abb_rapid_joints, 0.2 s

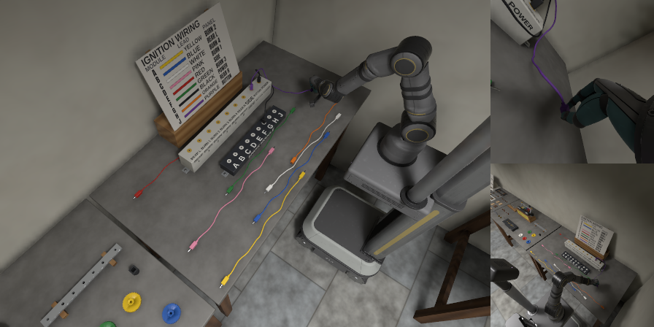R joints -16 23 -15 130 67 -38 -44, 482 -107 931, 14 -39 -91, 81 -48 33, 1, tips 13 29 104, 14 48 105, 5 38 52. Torso joints 579. Base. Camera 159 859 1873, 30 -43 -85, -81 -59 1
MoveAbsJ [-16.1,22.8,-15.2,130.4,67.2,-38.2,-44.0], vmax, fine, tool0;
g_MoveTo 1.5;
Set_thumb [12.9,28.7,103.9];
Set_index [14.2,48.0,105.1];
Set_middle [5.5,37.7,52.5];
Set_torso [579.0];
Set_base [0.0,0.0,0.0];

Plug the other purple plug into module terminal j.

MoveAbsJ [-15.4,22.5,-12.9,134.0,49.8,-43.0,-25.1], vmax, fine, tool0;
g_MoveTo 0.0;
Set_thumb [16.6,51.6,93.9];
Set_index [17.5,25.9,94.0];
Set_middle [5.5,37.7,52.3];
Set_base [0.1,0.1,0.0];
